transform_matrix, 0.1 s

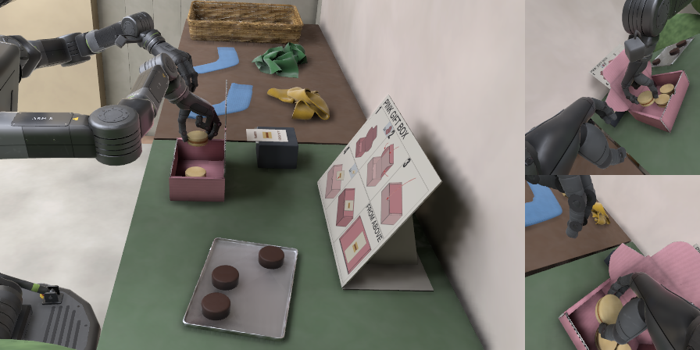R 566 89 101, 0 0 -100, 96 29 0, 50, tips 15 13 124, 24 77 125, 6 78 125, -10 42 56, -22 42 51. L 525 243 171, 27 -22 -94, -73 59 -34, 52, tips 15 -13 124, 24 -80 125, 7 -80 125, -10 -40 66, -21 -39 60. Base. Camera 517 -1250 760, 15 85 -50, 99 -14 6
right matrix: -0.293 0.956 -0.003 0.566 0.956 0.292 -0.002 0.089 -0.001 -0.003 -1.000 0.101; gripper: 0.050; thumb: 0.015 0.013 0.124; index: 0.024 0.077 0.125; middle: 0.006 0.078 0.125; ring: -0.010 0.042 0.056; little: -0.022 0.042 0.051
left matrix: -0.625 -0.734 0.265 0.525 -0.780 0.586 -0.218 0.243 0.005 -0.343 -0.939 0.171; gripper: 0.052; thumb: 0.015 -0.013 0.124; index: 0.024 -0.080 0.125; middle: 0.007 -0.080 0.125; ring: -0.010 -0.040 0.066; little: -0.021 -0.039 0.060
base: 0.000 0.000 0.000

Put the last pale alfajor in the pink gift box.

right matrix: -0.292 0.956 0.002 0.567 0.956 0.292 0.005 0.089 0.004 0.004 -1.000 0.092; gripper: 0.035; thumb: 0.015 0.022 0.123; index: 0.024 0.073 0.125; middle: 0.006 0.073 0.124; ring: -0.010 0.042 0.057; little: -0.021 0.042 0.051
left matrix: -0.625 -0.734 0.266 0.525 -0.780 0.587 -0.216 0.242 0.003 -0.343 -0.939 0.171; ring: -0.010 -0.040 0.067
